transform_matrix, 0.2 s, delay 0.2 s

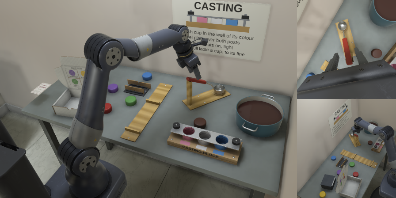R 601 -241 170, 27 -22 -94, -66 -75 -1, 52. Base. Camera -336 -528 824, 68 39 -62, 42 -90 -10
matrix: 0.703 -0.658 0.270 0.601 -0.619 -0.753 -0.223 -0.241 0.350 -0.010 -0.937 0.170; gripper: 0.052
base: 0.000 0.000 0.000

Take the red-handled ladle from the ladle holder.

matrix: 0.707 -0.658 0.260 0.606 -0.624 -0.753 -0.210 -0.246 0.334 -0.014 -0.943 0.154
